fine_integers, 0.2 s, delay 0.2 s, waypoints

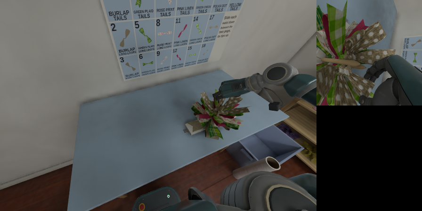R 412 -465 1013, 46 -30 -84, 29 94 -17, 32, tips 15 22 124, 23 68 125, 7 70 125, -10 42 56, -22 41 51. Base. Head -17 49. Camera 126 -29 1408, 63 -19 -75, -30 -96 0
41237,-46532,101302,3297,25826,-3372,3187,1496,2200,12411,2338,6822,12502,703,6953,12545,-1046,4210,5621,-2193,4141,5094,0,0,0,-3008,8495

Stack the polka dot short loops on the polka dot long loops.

41189,-46518,101228,3290,25826,-3370,1774,1718,4973,11518,2244,5650,12219,539,5504,12045,-978,4141,5707,-2117,4061,5140,-1,-11,0,-3009,8500
